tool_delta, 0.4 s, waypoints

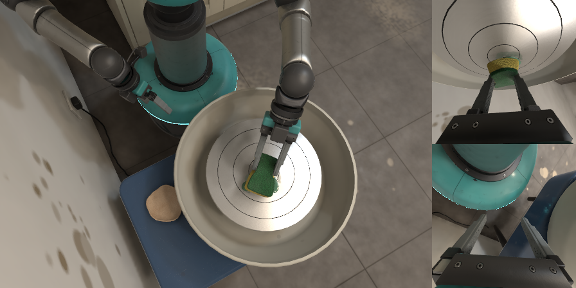R -167 864 404, 34 94 -2, 80 -31 -51, 80. L 127 758 189, -19 77 -61, 96 0 -29, 40. Camera 903, 1 95 31, 100 -1 0

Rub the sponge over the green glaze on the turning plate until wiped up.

R500500500 L500500500500500500498
